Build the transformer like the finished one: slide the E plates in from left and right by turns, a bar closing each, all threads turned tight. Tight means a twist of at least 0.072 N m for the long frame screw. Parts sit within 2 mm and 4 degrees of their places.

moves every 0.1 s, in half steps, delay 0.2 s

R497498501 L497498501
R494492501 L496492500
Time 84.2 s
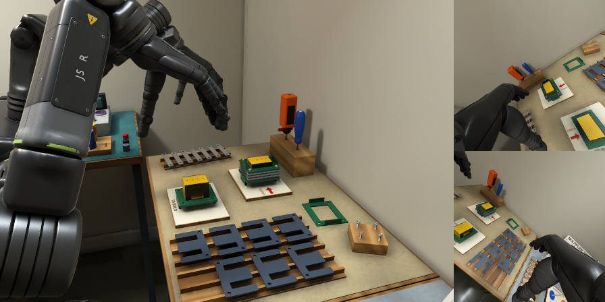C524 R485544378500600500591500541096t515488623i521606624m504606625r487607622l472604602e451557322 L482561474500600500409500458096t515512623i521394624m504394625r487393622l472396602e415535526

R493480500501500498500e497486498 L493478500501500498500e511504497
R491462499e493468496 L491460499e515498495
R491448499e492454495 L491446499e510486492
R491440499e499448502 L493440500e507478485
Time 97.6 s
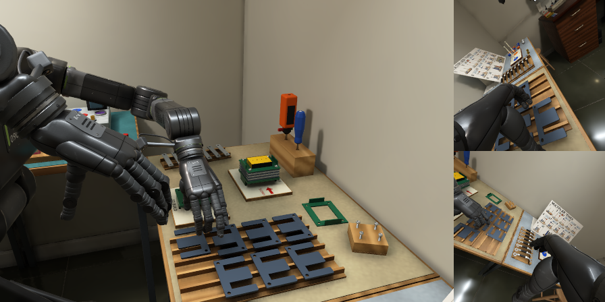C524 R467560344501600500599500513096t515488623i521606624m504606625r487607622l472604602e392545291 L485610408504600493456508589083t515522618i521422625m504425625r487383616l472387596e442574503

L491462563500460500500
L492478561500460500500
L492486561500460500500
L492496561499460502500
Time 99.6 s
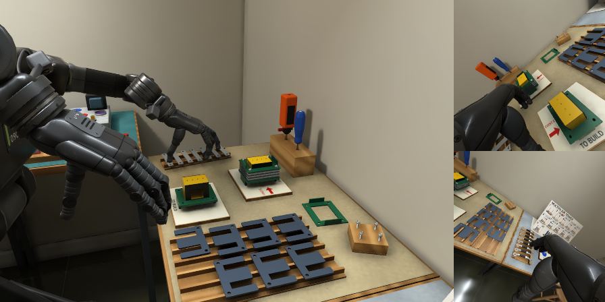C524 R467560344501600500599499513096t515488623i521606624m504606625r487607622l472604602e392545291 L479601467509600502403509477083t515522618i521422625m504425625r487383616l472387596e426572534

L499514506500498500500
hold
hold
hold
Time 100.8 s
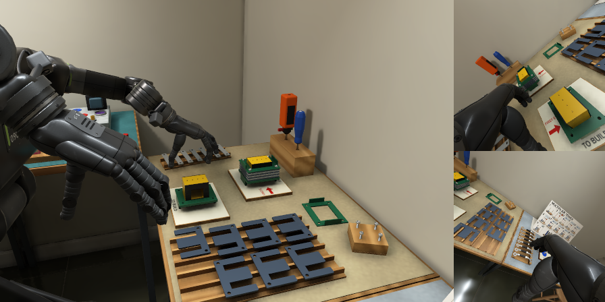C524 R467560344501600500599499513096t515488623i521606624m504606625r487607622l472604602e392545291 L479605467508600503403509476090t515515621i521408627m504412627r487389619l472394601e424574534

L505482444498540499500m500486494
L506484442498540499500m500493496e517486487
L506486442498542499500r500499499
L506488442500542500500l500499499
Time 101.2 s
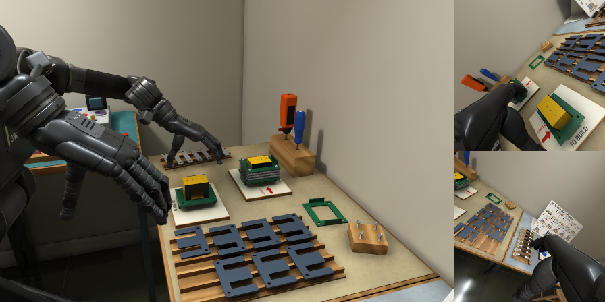C524 R467560344501600500599500513096t515488623i521606624m504606625r487607622l472604602e392545291 L480602457509600501400509500096t515522618i521385618m504386621r487383616l472388597e427573532

L505494444500540500500
L506496442498540499500
L506498442498540499500
L506498442498540499500
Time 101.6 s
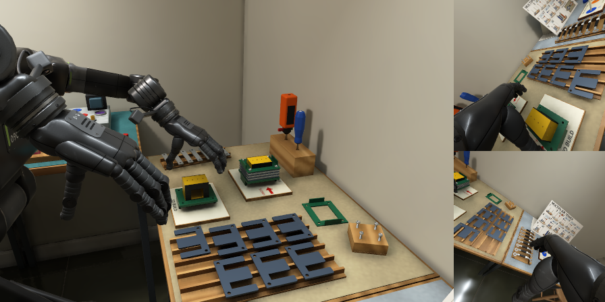C524 R467560344501600500599499513096t515488623i521606624m504606625r487607622l472604602e392545291 L481600445508600499404508528096t515523617i521384618m504383619r487383616l472388597e431571528

L506498442500542500500
L506498442500542500500
L506498442498540499500e521490471
L506500442497540501500
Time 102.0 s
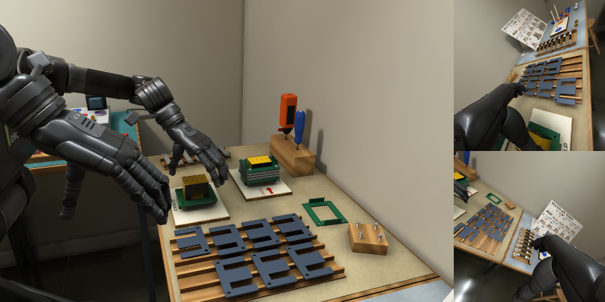C524 R467560344501600500599499513096t515488623i521606624m504606625r487607622l472604602e392545291 L482600433507600496416508553096t515523617i521384618m504383619r487383616l473388597e434570523

L505506444497540501500
L506516442498540499500
L506532442498540499500
L506544442500540500500
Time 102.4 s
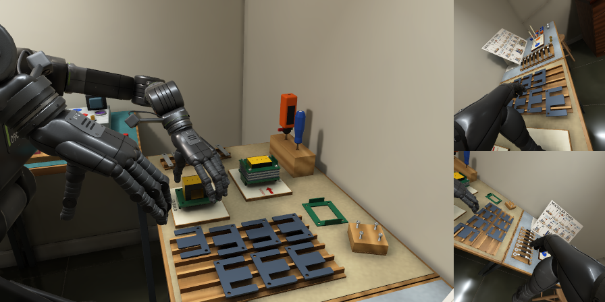C524 R467560344501600500599499513096t515488623i521606624m504606625r487607622l472604602e392545291 L484601422506600494434508574096t515523617i521384618m504383619r487383616l473388597e438569517

L506554442500540500500
L505556444498540499500
L505552451498536499500
L503542462498528499500
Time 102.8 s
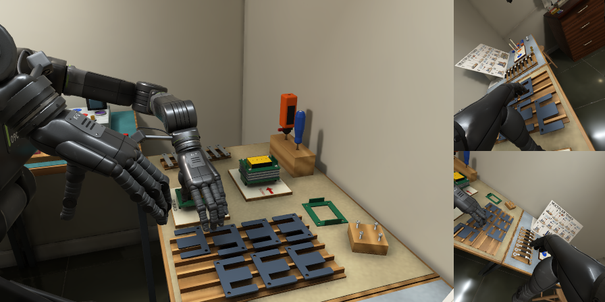C524 R467560344501600500599499513096t515488623i521606624m504606625r487607622l472604602e392545291 L485610410503600493456508590096t515523617i521384618m504383619r487383616l473388597e441572508

L502522478499516497500
L500508493
hold
hold
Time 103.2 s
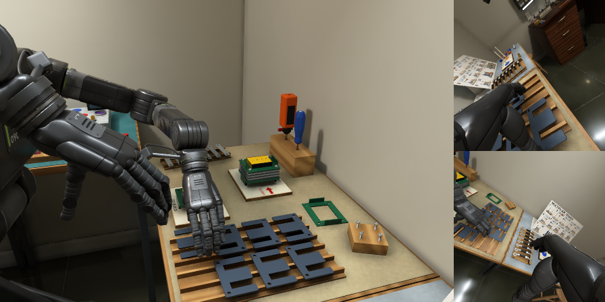C524 R467560344501600500599500513096t515488623i521606624m504606625r487607622l472604602e392545291 L486618403503600492472508596096t515523617i521384618m504383619r487383616l473388597e442576499

Li501509504m500512504
Li501514505m500514504
Li500514505m500513504
Li500513504m500513503
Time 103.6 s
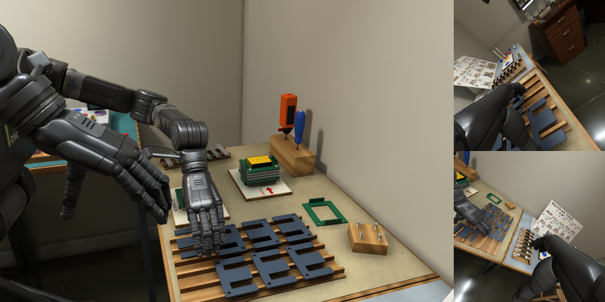C524 R467560344501600500599499513096t515488623i521606624m504606625r487607622l472604602e392545291 L486618403503600492472509595096t515523617i521389620m504390622r487383616l473388597e442576499

Li500511503m500510502
hold
hold
hold
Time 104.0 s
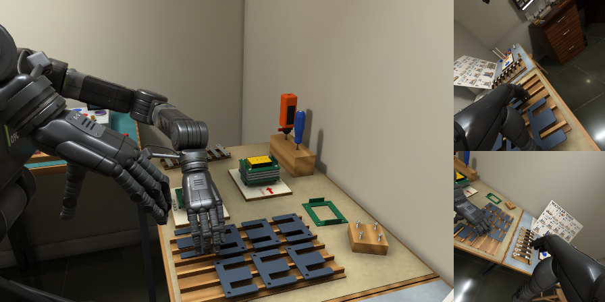C524 R467560344501600500599500513096t515488623i521606624m504606625r487607622l472604602e392545291 L486618403503600492471509595096t515523617i521406625m504405625r487383616l473388597e442576499

hold
L498516503497500501500
L497530505496500500500
L496528502
L499512497
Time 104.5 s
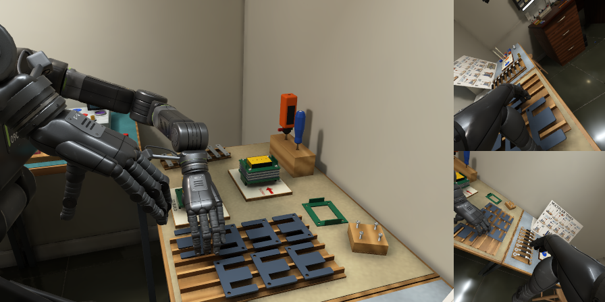C524 R467560344501600500599499513096t515488623i521606624m504606625r487607622l472604602e392545291 L486620403503600491471509595096t515523617i521408626m504406625r487383616l472388597e442576499

L501502494502500501500
L503502492504500500500
L503500492
L501500491
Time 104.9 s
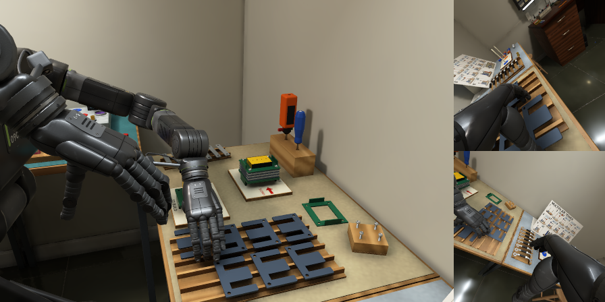C524 R467560344501600500599499513096t515488623i521606624m504606625r487607622l472604602e392545291 L486623402503600491471510595096t515523617i521408626m504406625r487383616l472388596e441579498

L501500494
L501500494
L500500496
L499500494
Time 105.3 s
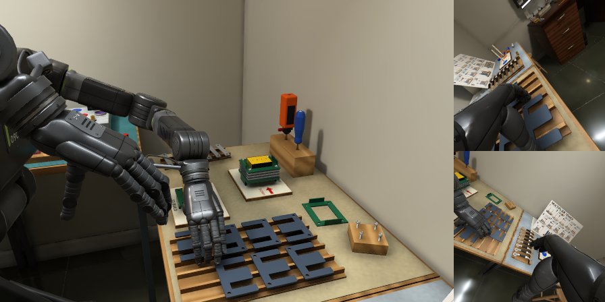C524 R467560344501600500599500513096t515488623i521606624m504606625r487607622l472604602e392545291 L486623401503600492471508595096t515523617i521408626m504406625r487383616l472388596e441578496

hold
L498498499
hold
hold
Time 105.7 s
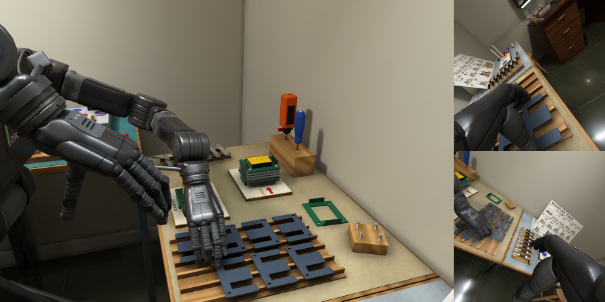C524 R467560344501600500599500513096t515488623i521606624m504606625r487607622l472604602e392545291 L486624399503600492471508595096t515523617i521408626m504406625r487383616l472388596e442579495

Li500513500m500512500
hold
Li500511500m500511500
Li499512499m500510500
L499498502i499513499m500511499
hold
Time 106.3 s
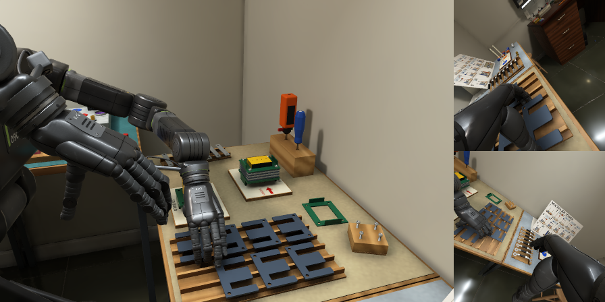C524 R467560344501600500599500513096t515488623i521606624m504606625r487607622l472604602e392545291 L486623399503600492471508595093t515523617i522416626m504416626r487383616l472388596e442579495

Lt499497501
Lt498497501m500508499
Lt497497501i500510499
hold
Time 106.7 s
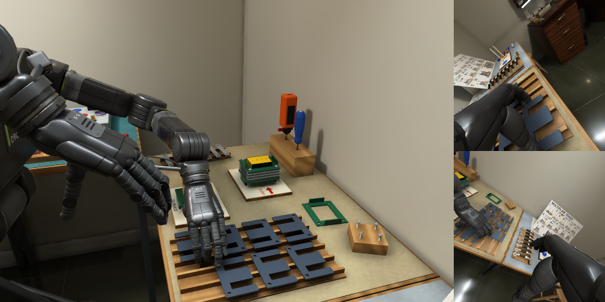C524 R467560344501600500599500513096t515488623i521606624m504606625r487607622l472604602e392545291 L487623399503600492471508595091t517524617i521418626m504418626r487383616l472388596e442578495

hold
L499490502
L499482502
L499476502e507482500
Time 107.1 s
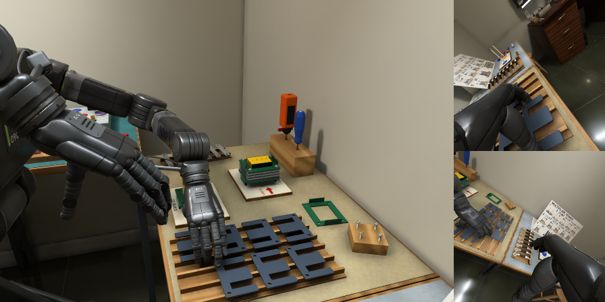C524 R467560344501600500599500513096t515488623i521606624m504606625r487607622l472604602e392545291 L486623399503600492471508595091t515524617i521418626m503418626r487383616l472387596e442578495

L498474503
L497468512500494500500
L495462523499484502500
L493450541500474500500
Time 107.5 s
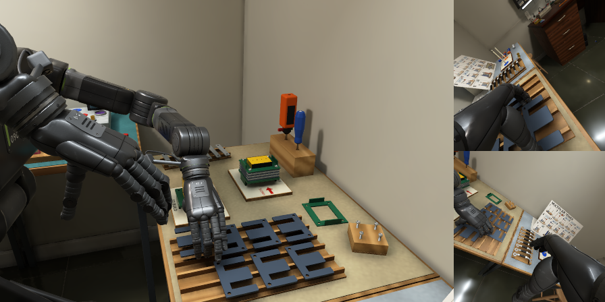C524 R467560344501600500599500513096t515488623i521606624m504606625r487607622l472604602e392545291 L486619400503600492471508595091t515524617i521418626m503418626r487383616l472387596e442576495

L492440554500466500500
L492434561500462500500
L491438563500462500500
L491448563502460501500
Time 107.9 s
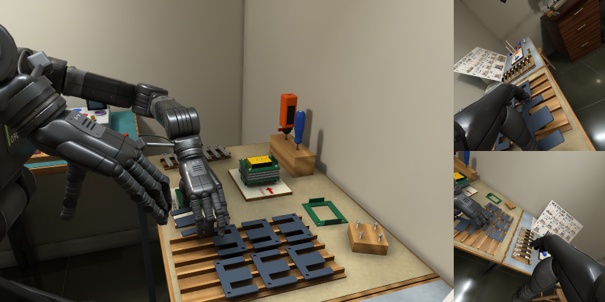C524 R467560344500600500599500513096t515488623i521606624m504606625r487607622l472604602e392545291 L486610408504600492454509588091t515524617i521418626m503418626r487383616l472387596e442572503

L491462563501460503500
L491476563499460502500
L491486563500460500500
L491494563502460501500
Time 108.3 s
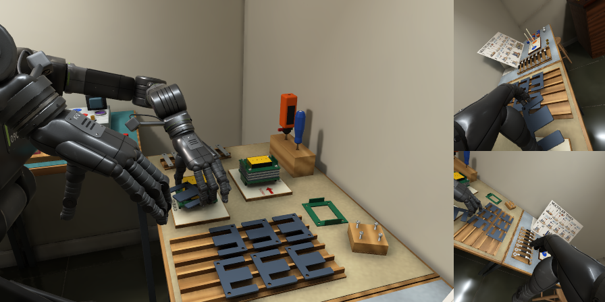C524 R467560344501600500599500513096t515488623i521606624m504606625r487607622l472604602e392545291 L484601420506600494432508573091t515524617i521418626m503418626r487383616l472387596e440569513

L491498563502460501500e484496533
L491500563502460501500
L492498561500462500500
L492498561500462500500
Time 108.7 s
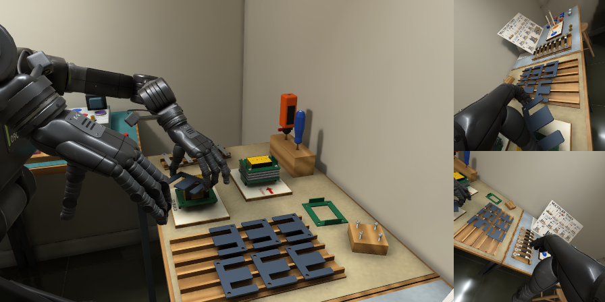C524 R467560344500600500599500513096t515488623i521606624m504606625r487607622l472604602e392545291 L483600432507600496415508552091t515524617i521418626m503418626r487383616l472387596e436569521

L491498563502462501500
L491498563502460501500
L491498563500460500500
L491498563500460500500
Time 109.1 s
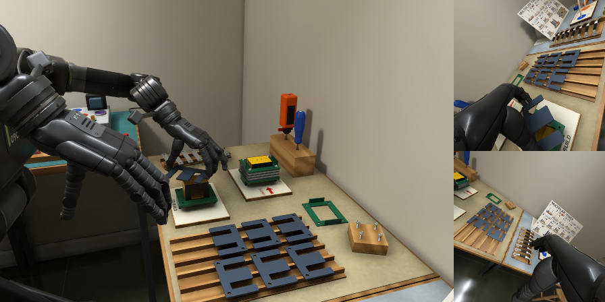C524 R467560344501600500599500513096t515488623i521606624m504606625r487607622l472604602e392545291 L482600444508600498404508528091t515524617i521418626m503418626r487383616l472387596e432569527

L491498563502460501500e487494520
L492498561502462501500
L492498561502462501500
L492500558500464500500
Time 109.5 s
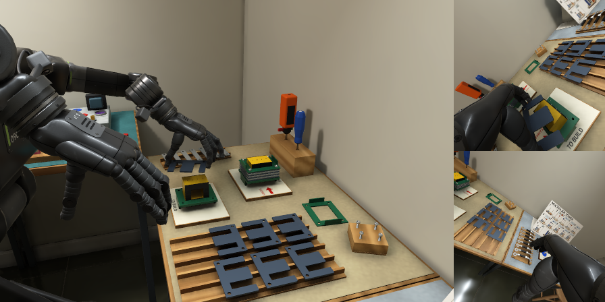C524 R467560344501600500599499513096t515488623i521606624m504606625r487607622l472604602e392545291 L480600457508600500400508500091t515524617i521418626m503418626r487383616l472387596e429570531

L493502552500466500500
L495516537500476500500
L498528522502486501500
L498526511
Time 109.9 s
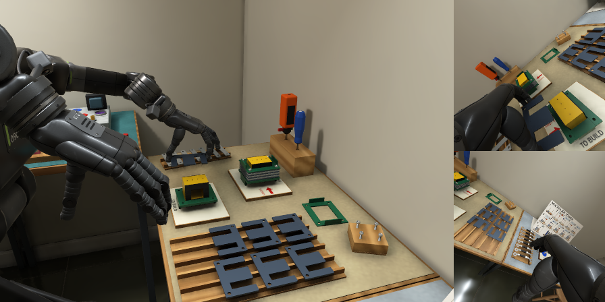C524 R467560344501600500599500513096t515488623i521606624m504606625r487607622l472604602e392545291 L479601467508600502403509477091t515524617i521418626m503418626r487383616l472387596e426570535

L500512504
hold
L497500501
hold
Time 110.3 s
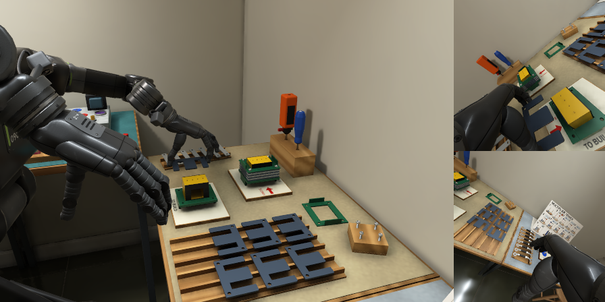C524 R467560344501600500599500513096t515488623i521606624m504606625r487607622l472604602e392545291 L479605469508600503404508473091t515524617i521418626m503418626r487383616l472387596e425572535

hold
hold
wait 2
L502520501498498499500
L503538499497496501500
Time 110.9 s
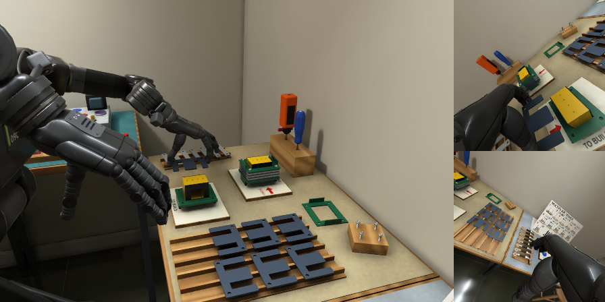C524 R467560344501600500599500513096t515488623i521606624m504606625r487607622l472604602e392545291 L479605469508600503404508473091t515524617i521418626m503418626r487383616l472387596e425572535

L503546495497496501500
L505534489498496499500e503514488
L505520484
L505508484
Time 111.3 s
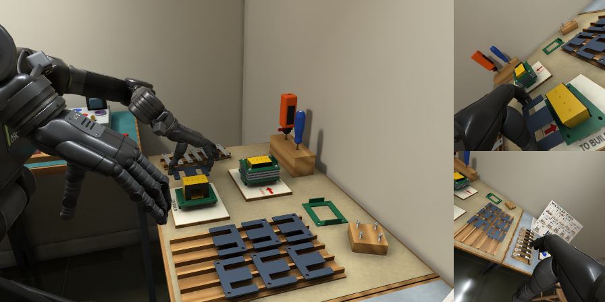C524 R467560344501600500599499513096t515488623i521606624m504606625r487607622l472604602e392545291 L479612468508600502405508471091t515524617i521418626m503418626r487383616l472387596e424576534

L506508483
L506516480
L505520477
L504516479
